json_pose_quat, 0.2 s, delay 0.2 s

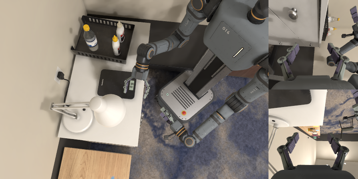R 541 -127 1089, 62 43 -66, -58 82 -1, 92. L 452 19 912, 2 -99 -14, 0 -14 99, 92. Camera 721 95 2077, -19 -23 -95, -78 62 0
{"right": {"position": [0.541, -0.127, 1.089], "rotation": [0.396, -0.277, 0.867, 0.123], "gripper": 0.092}, "left": {"position": [0.452, 0.019, 0.912], "rotation": [0.658, 0.753, 0.006, 0.007], "gripper": 0.092}}

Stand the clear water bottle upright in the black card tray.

{"right": {"position": [0.531, -0.120, 1.092], "rotation": [0.398, -0.274, 0.866, 0.127]}, "left": {"rotation": [0.657, 0.754, 0.007, 0.007]}}
